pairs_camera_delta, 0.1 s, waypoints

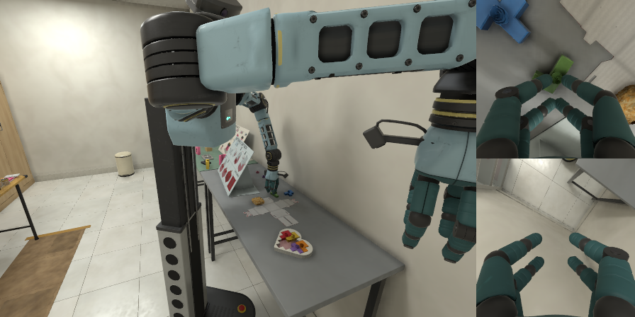R 241 93 270, 1 95 32, 61 -26 75, 34, tips 19 -25 131, 19 25 131, -19 25 131, -19 -24 131. L 197 190 1268, 0 95 32, -49 28 -82, 10, tips 18 15 131, 19 -12 131, -19 -6 130, -19 6 130. Base. Camera 615, 0 -95 -32

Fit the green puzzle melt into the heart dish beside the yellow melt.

R: position x=+0 y=+0 z=+0 rotation rx=+0.1 ry=+0.1 rz=+0.3 grip=+1 thumb thumb_x=+0 thumb_y=+0 thumb_z=+0 index index_x=+0 index_y=+0 index_z=+0 middle middle_x=+0 middle_y=+0 middle_z=+0 ring ring_x=+0 ring_y=+0 ring_z=+0 | L: position x=+0 y=-11 z=-8 rotation rx=+0.1 ry=+0.0 rz=-0.1 grip=-10 thumb thumb_x=+0 thumb_y=-6 thumb_z=-2 index index_x=+0 index_y=+9 index_z=-3 middle middle_x=+0 middle_y=+7 middle_z=-3 ring ring_x=+0 ring_y=-8 ring_z=-4 | base forward=+0 left=-1 turn_left=+0.0
